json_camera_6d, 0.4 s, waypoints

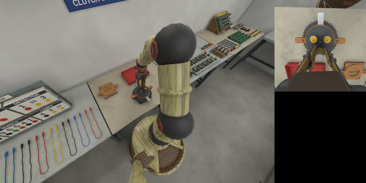R 33 -55 889, 0 54 84, -80 51 -33, 33. Camera 876, 0 -53 -85
{"arm": {"position": [0.033, -0.055, 0.889], "rotation": [0.604, 0.672, -0.427, -0.797, 0.509, -0.326], "gripper": 0.033}}

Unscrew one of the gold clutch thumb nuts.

{"arm": {"position": [0.033, -0.053, 0.893], "rotation": [0.604, 0.674, -0.425, -0.797, 0.510, -0.324], "gripper": 0.015}}
